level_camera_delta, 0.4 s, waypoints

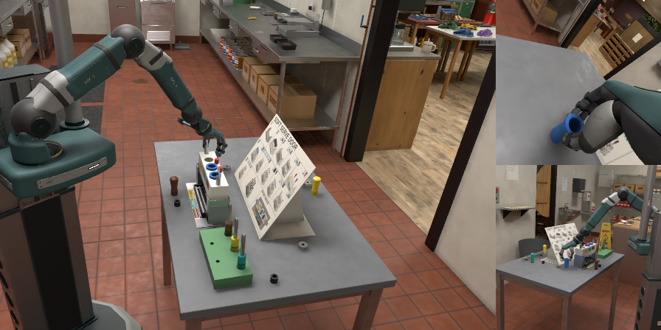R -82 782 1477, 1 100 1, 75 -1 66, 32, tips 15 23 124, 22 69 125, 5 71 125. Base. Camera 1714, 4 49 87, 100 -7 0

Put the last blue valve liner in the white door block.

R501350479500503501485t502517496i499488497m500495498 B500500500
